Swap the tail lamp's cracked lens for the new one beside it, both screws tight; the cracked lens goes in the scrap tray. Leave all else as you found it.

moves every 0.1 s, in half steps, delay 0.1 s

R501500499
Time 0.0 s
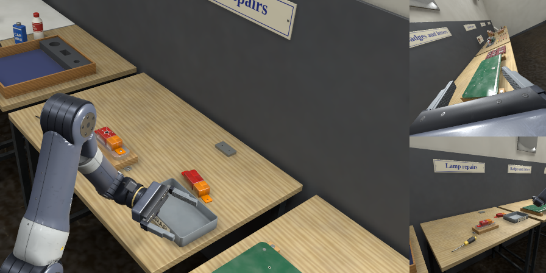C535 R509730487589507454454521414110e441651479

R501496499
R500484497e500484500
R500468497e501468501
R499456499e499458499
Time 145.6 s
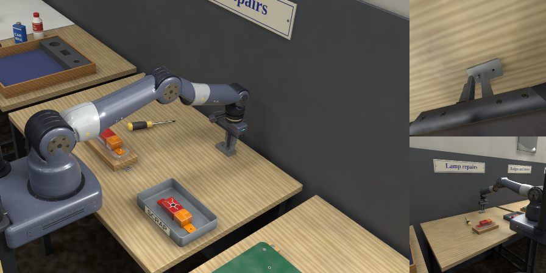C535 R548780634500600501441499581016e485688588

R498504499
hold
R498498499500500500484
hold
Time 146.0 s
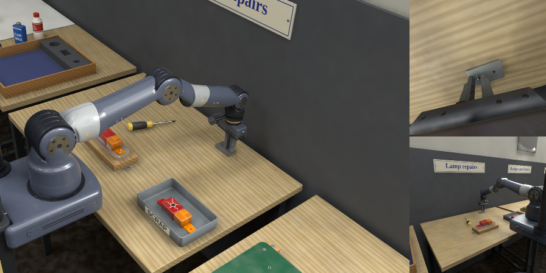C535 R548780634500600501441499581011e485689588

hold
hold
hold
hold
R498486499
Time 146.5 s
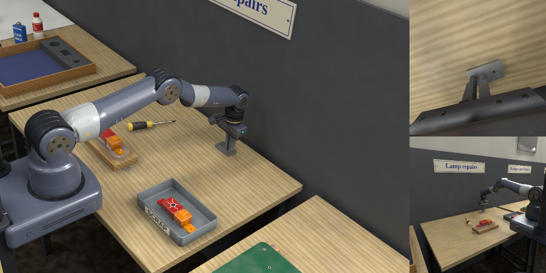C535 R548780634500600501441499581008e485689588

R496470499500498500500
R478454498500482500500
R457446500500462500500
R433454501498442499500
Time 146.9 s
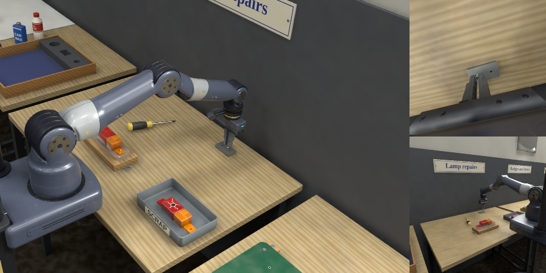C535 R542771634500600501426500568008e482677588

R413470501498426499500
R395478502500410500500
R385480502500400500500
R380480501500398500500
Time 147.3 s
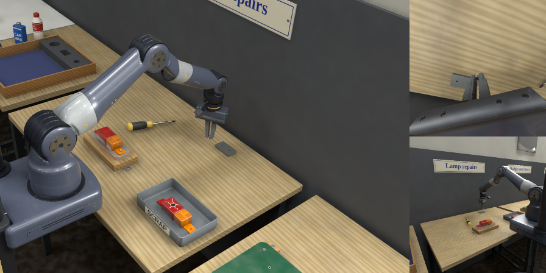C535 R519766635501600500400500504008e471658589

R379480502500396500500
R382480502500396500500
R378480501500394500500
R378480501500394500500
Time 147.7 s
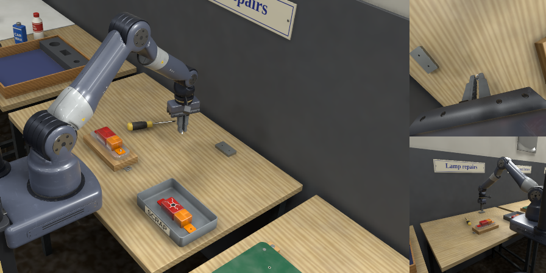C535 R495762636500600501421501439008e456644589

R382482502500396500500
R382482502500396500500
R382480502500398500500
R382480502500396500500
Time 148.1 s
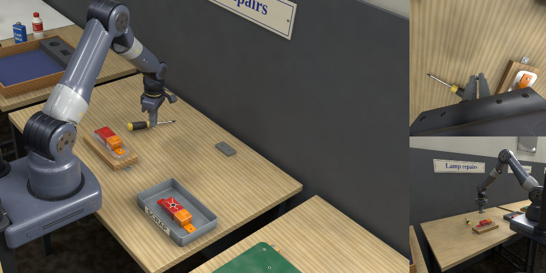C535 R469758637500600501488501401008e442635589

R380480501500396500500
R380482501500396500500
R385486502500400500500
R389496502500404500500
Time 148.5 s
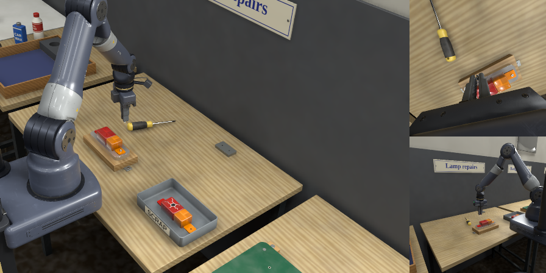C535 R443755638501600501562500422008e427629587

R402508502500414500500
R423528501500430500500
R447542499500452500500
R474538498500476503500
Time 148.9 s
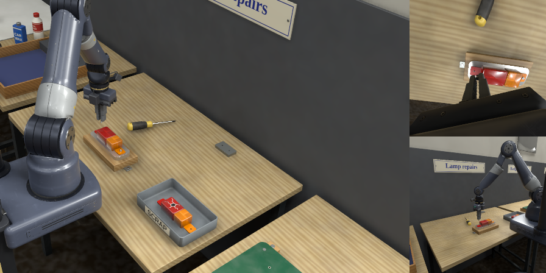C535 R426760639501600500593499464008e419631591

R494526498
R501512498
R501504498
hold
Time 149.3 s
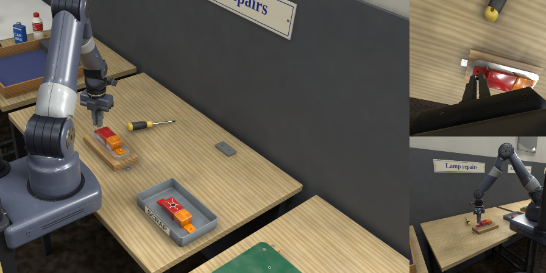C535 R425764638500600500594500467008e419633594

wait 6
R501500498
hold
R501498498
hold
hold
R501504498
R501508498
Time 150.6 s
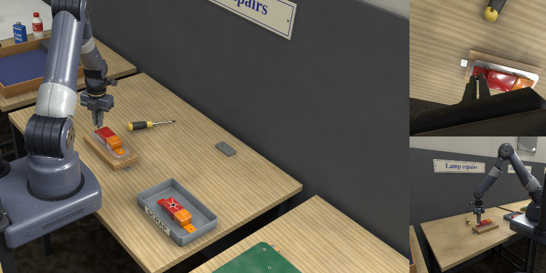C535 R425764639500600500594500467008e419634594

R501512498498500499500
R503514500
R500514500
R501510498
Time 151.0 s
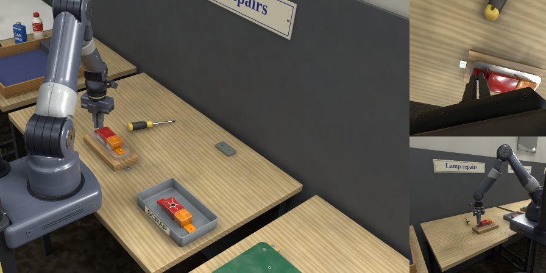C535 R425768639500600500594500467008e419636597

hold
R501500498
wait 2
R500500497
hold
R500502497
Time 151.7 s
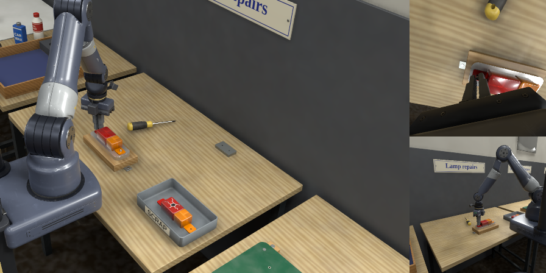C535 R425769639500600500594500467008e420636597

R501504498
R501504498
hold
hold
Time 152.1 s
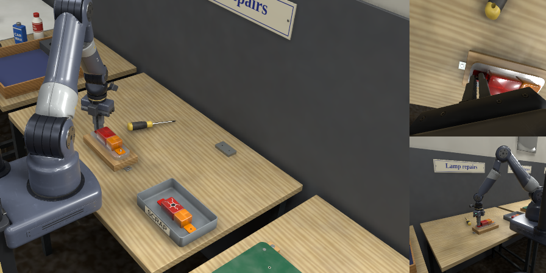C535 R425769639500600500594500467008e420637598

hold
R500502497501542498500
R500504497501570498500
R500504497500514500500
R501504498500454500500
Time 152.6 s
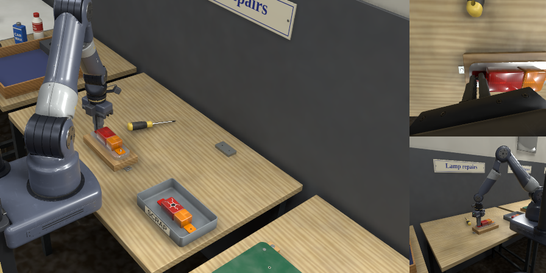C535 R425770639501600500584499446008e419637598

R501504498500494500500
R501502498500568500500
R502502497500604500500
R502502497500612500500
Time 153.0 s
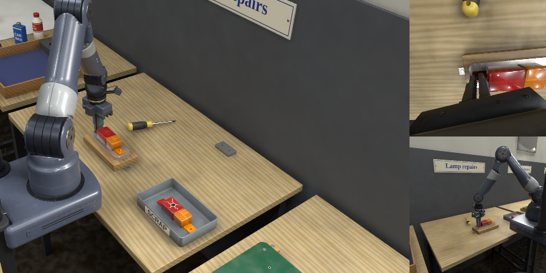C535 R425770639501600500564500423008e419638599

R502502497500612500500
R502500497500610500500
R502500497500612500500
R502500497502612501500
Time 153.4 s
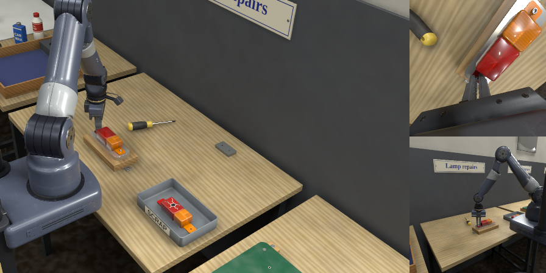C535 R425771639501600500486500401008e419638599

R502500497502614501500
R502500497500612500500
R502500497500612500500
R502500497500612500500
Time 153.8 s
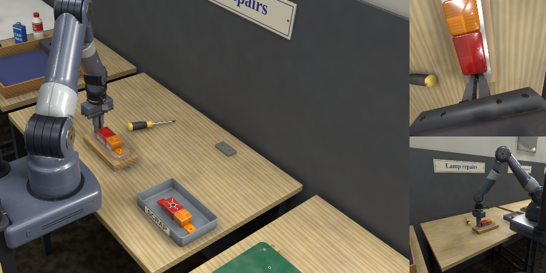C535 R425771639501600500416501445008e419638598

R502500497499612502500
R502500497500612500500
R502500497500612500500
R502500497500612500500
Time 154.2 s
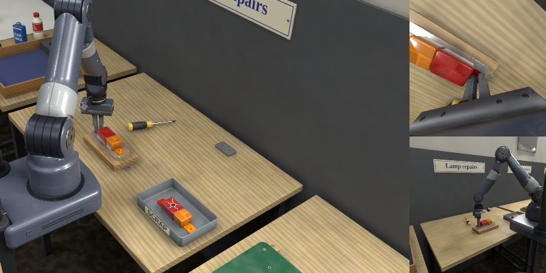C535 R425771639501600500403501524008e419638599

R502500497500614500500
R502500497500614500500
R502500497500612500500
R502500497502612501500
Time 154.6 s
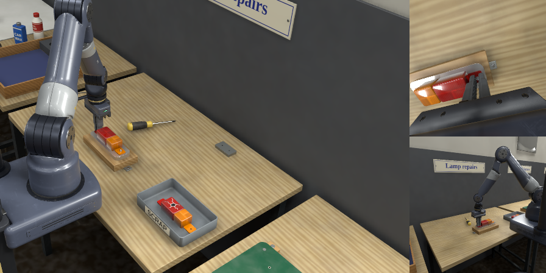C535 R425771639501600500454501589008e419638599

R502500497502612501500
R502500497500614500500
R502500497500612500500
R502500497500614500500
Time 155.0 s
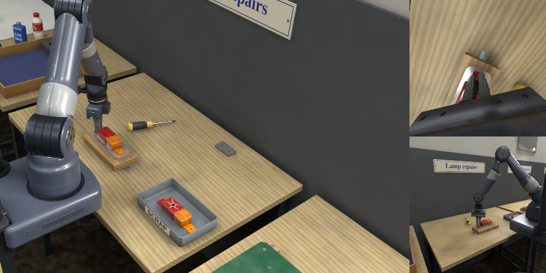C535 R425771639500600500535500594008e420638599

R502500497500614500500
R502500497500612500500
R502500497500612500500
R502498497500604500500
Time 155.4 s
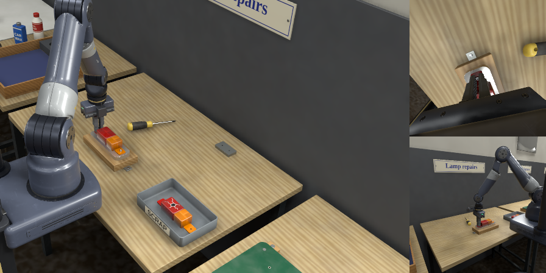C535 R425771639500600500593500537008e420638599

R502496497500566500500
R502492497
hold
hold
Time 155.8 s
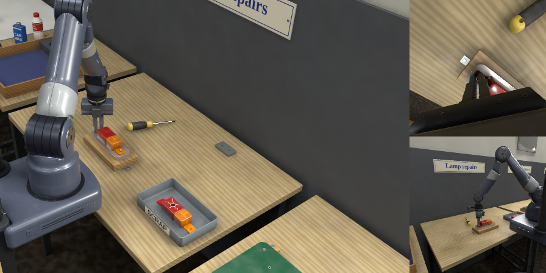C535 R425771639500600500600500509008e420638598

R502492497500502500510
R502492497500502500505
R500494497
hold
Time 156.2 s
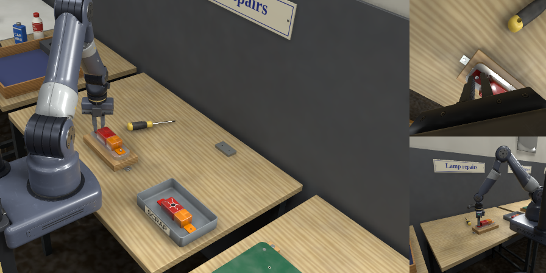C535 R425770639500600500600500508013e420637598

hold
hold
R500486500
R500470500500496500500
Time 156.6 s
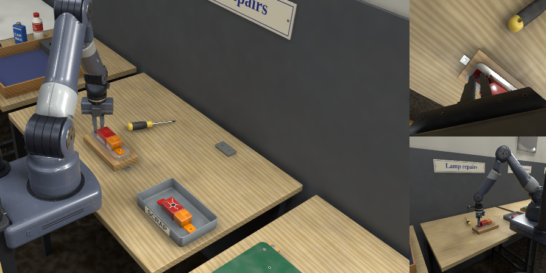C535 R425768639500600500600500508013e419636597

R503452502501480498503
R505446504501460496506
R510458510501430493500
R516478512500406490505
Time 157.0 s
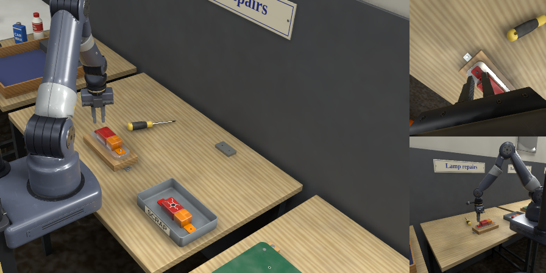C535 R427759641504600501588496547023e418631591

R517492514499396489500
R516496512497394490504
R517498511496394489500
R519500512495394486505
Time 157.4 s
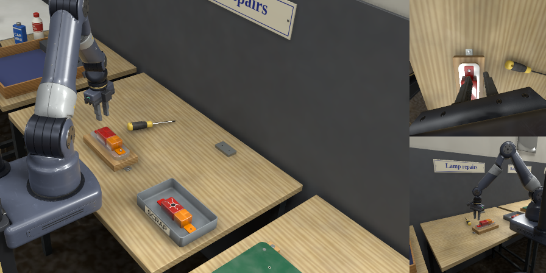C535 R431758644510599504527493596032e418631592

R517502514493396487500
R517502514491394485504
R519504512489394484500
R517504511488394483504
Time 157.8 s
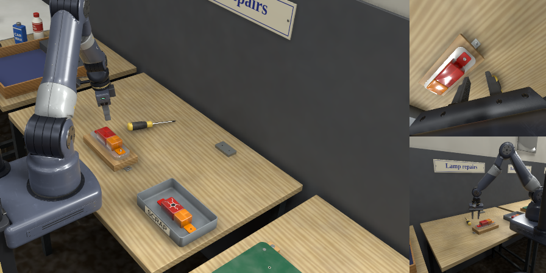C535 R434759647516599507457500590037e419633593

R516504512485396483500
R517504514484396482505
R517506514484398482500
R517506511482396481504
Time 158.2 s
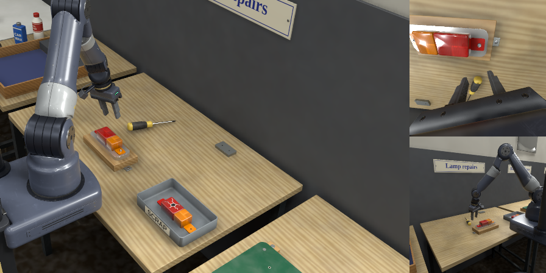C535 R438760651522597510405519523049e419634595

R519506512479396478500
R517506514479398478505
R517506514476396479500
R519506512474398478504
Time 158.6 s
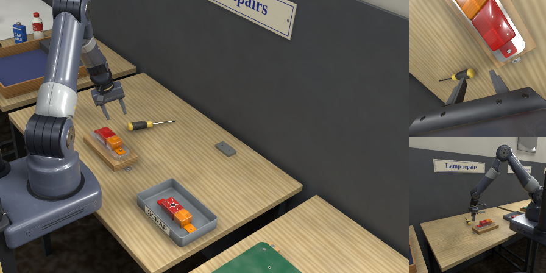C535 R442762654528595513422531446058e419637598

R517508514473398476500
R517508514471400475505
R519510512470402474500
R520512513470402474504
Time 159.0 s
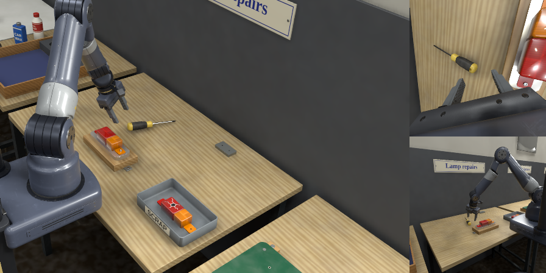C535 R446765657535592516488521403067e419640600

R522516514468406475500
R522520514470414477500
R517522511479442484500
R514520505491474493500
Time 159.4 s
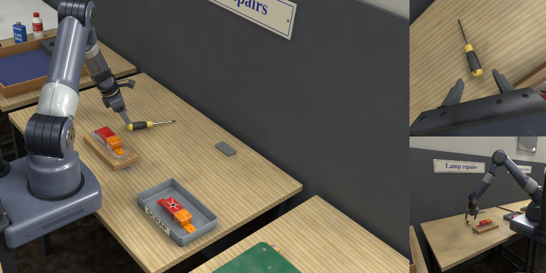C535 R450769660538591518539502408068e421644604

R507510501497492498500
hold
hold
hold
hold
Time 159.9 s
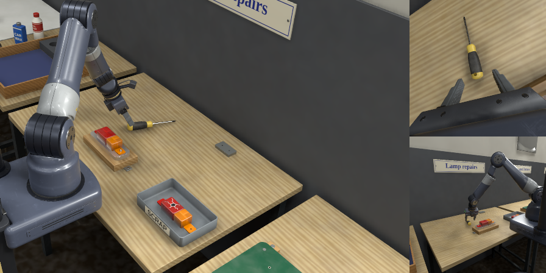C535 R451770660538591518543500410068e421645605

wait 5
R503510502500502500500
R507526508500504500500
R514542511500504500500
R517548511503504500500
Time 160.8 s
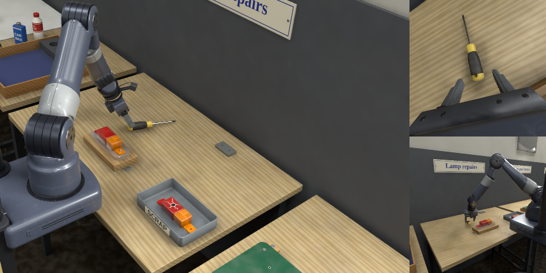C535 R452776662539591517541499409068e422650609

R515540507
R510524503500500500500
hold
R501500498
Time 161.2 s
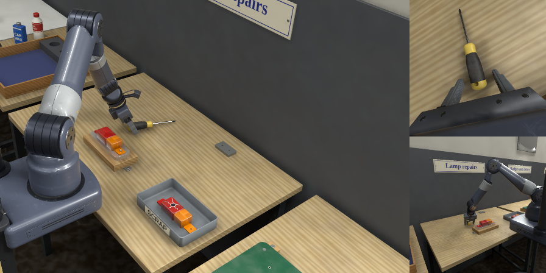C535 R455782663539591517540500408068e424655612

R500498497500500500460
R500500497500500500460
R500498497500500500460
R500498497500500500460
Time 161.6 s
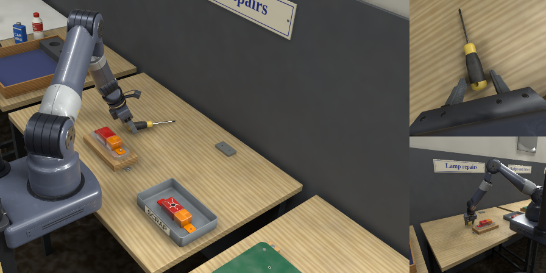C535 R455782663539591517540500408048e424655612

R501498498500500500460
R501498498500500500461
hold
hold
hold
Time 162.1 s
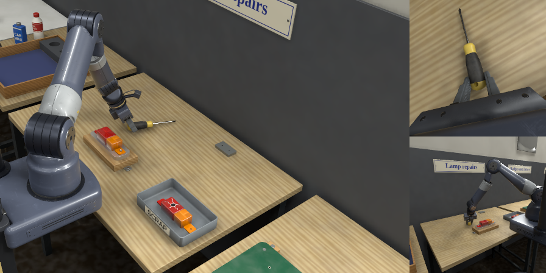C535 R455782663539591516540500408033e424655612

R498498499
hold
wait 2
R500480497502500501500
R497458498501500506500
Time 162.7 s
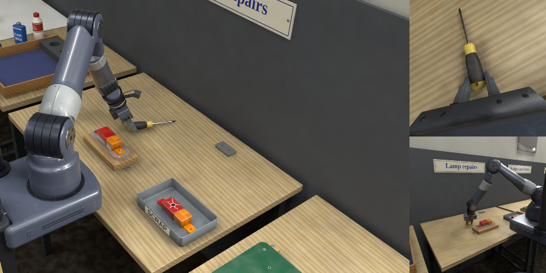C535 R454781663539591517540500408033e424654611

R493438499501504516500
R487430500499506524500
R482432501498506532500
R478438503499508537500
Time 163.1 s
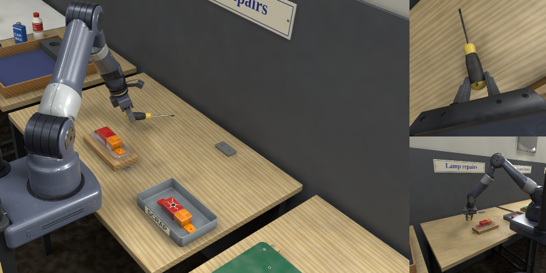C535 R452767664523596515536506407033e426644604

R475440503497510546500
R469440504495510552500
R466442504494510556500
R465440506493512558500
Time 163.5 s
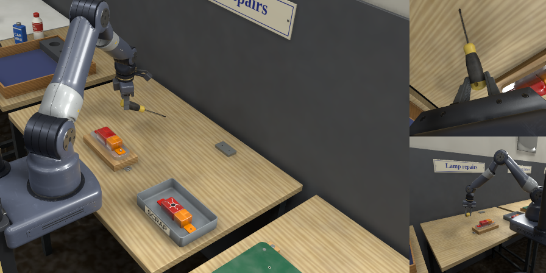C535 R444753665482598511522515404033e432640598

R466442504492512559500
R468446503489512560500
R468448503486510560500
R468452503485510559500
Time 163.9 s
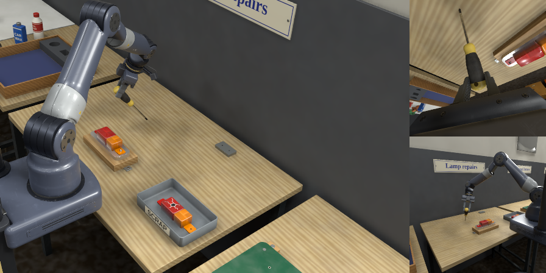C535 R437741667442581507507513401033e440644599

R469458501485510559500
R472466501483508558500
R476488502484504551500
R483512502488504539500
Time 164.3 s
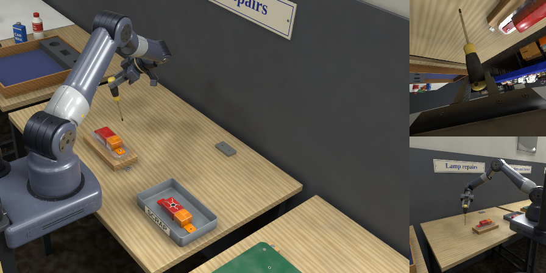C535 R431737668415553502499502400033e447655604

R490520500493502522500
R495518496
R498508496
hold
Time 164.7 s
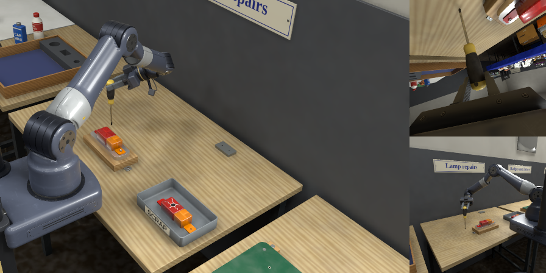C535 R430739668412547502498500400033e450661607

R500506497
hold
hold
R500506497499500492504
R500508497499500484500
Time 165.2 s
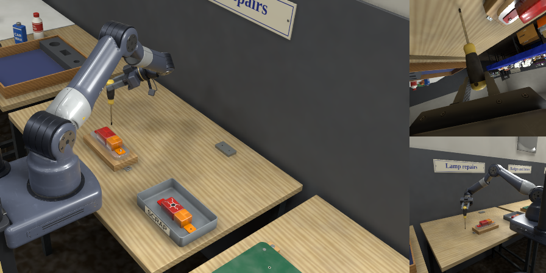C535 R430739668413549502498500400033e449661607

R500510497501502473500
R502512497501502463500
R502512497499500456500
R501514498498500453500
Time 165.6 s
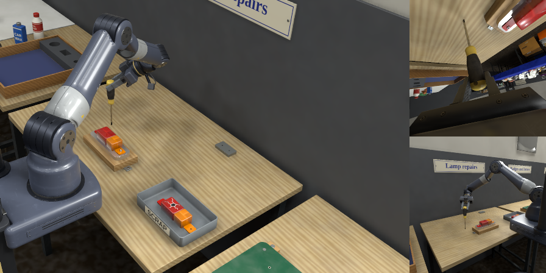C535 R431740668429571501498499400033e444652604

R501514498501500453500
R502514497501500453500
R502516497501500453500
R504516498501500453500
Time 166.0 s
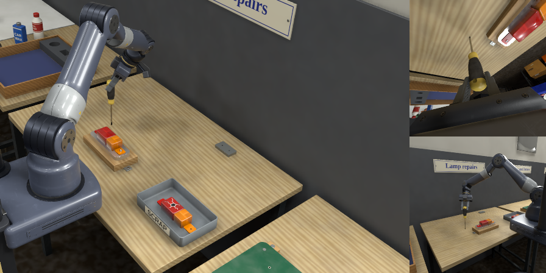C535 R431741668453588501498500400033e435644601

R504516498500502454500
R502516497500502454500
R502518497500500454500
R502518497499500459500
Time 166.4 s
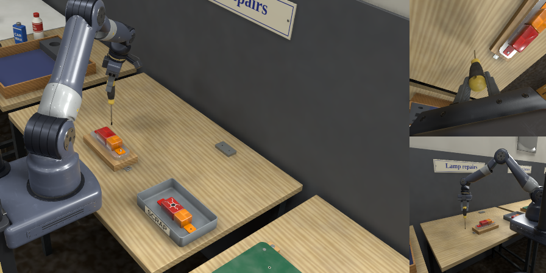C535 R432742668487599501498500400033e425639599

R502516497501500470500
R502514497500500480500
R504514495500500487500
hold
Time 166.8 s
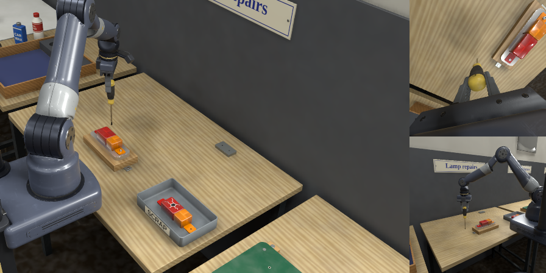C535 R432742668500600500498500400032e421637598

hold
R502512497500500500500
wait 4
R501496493500498500490
R498476486500494500500
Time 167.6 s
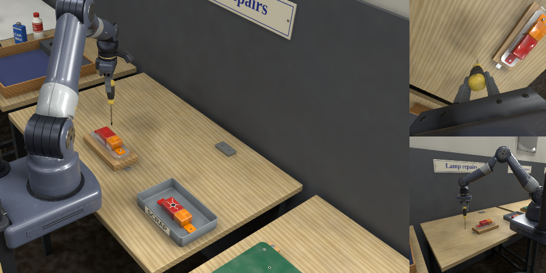C535 R432742668500600500498500400032e421637598

R493444464500480500500
R484424437500464500500
R475428412500448500500
R470444398500440500500
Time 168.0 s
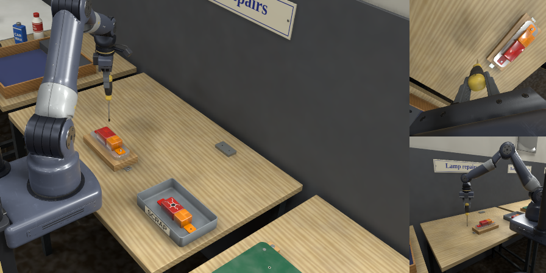C535 R429731659500600500517500402031e418626584

R470462395498438499500
R472476402498444499500
R482494435500462500500
R492508468500482500500
